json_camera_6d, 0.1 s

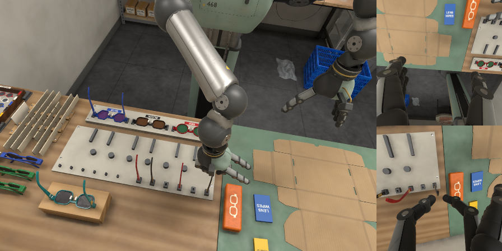R 80 141 727, 9 55 83, 98 10 -17, 13, tips 0 -16 145, 23 102 129, 0 15 146, -23 101 131. L 363 -37 683, -8 61 79, -98 -17 4, 126, tips 0 76 145, 23 -74 147, 0 -74 147, -23 -74 147. Base. Camera 815, 8 -61 -79
{"right": {"position": [0.080, 0.141, 0.727], "rotation": [0.179, -0.827, 0.532, 0.980, 0.103, -0.169], "gripper": 0.013, "thumb": [0.000, -0.016, 0.145], "index": [0.023, 0.102, 0.129], "middle": [0.000, 0.015, 0.146], "ring": [-0.023, 0.101, 0.131]}, "left": {"position": [0.363, -0.037, 0.683], "rotation": [-0.156, 0.775, -0.613, -0.985, -0.170, 0.036], "gripper": 0.126, "thumb": [0.000, 0.076, 0.145], "index": [0.023, -0.074, 0.147], "middle": [0.000, -0.074, 0.147], "ring": [-0.023, -0.074, 0.147]}, "base": [0.000, 0.000, 0.000]}

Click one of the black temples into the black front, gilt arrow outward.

{"right": {"position": [0.078, 0.140, 0.728], "rotation": [0.179, -0.827, 0.533, 0.980, 0.103, -0.170], "gripper": 0.014, "thumb": [0.000, -0.017, 0.145], "index": [0.023, 0.102, 0.130], "middle": [0.000, 0.014, 0.146], "ring": [-0.023, 0.104, 0.128]}, "left": {"position": [0.363, -0.037, 0.683], "rotation": [-0.156, 0.775, -0.613, -0.985, -0.169, 0.037], "gripper": 0.126, "thumb": [0.000, 0.076, 0.145], "index": [0.023, -0.074, 0.147], "middle": [0.000, -0.074, 0.147], "ring": [-0.023, -0.074, 0.147]}, "base": [0.000, 0.000, 0.000]}
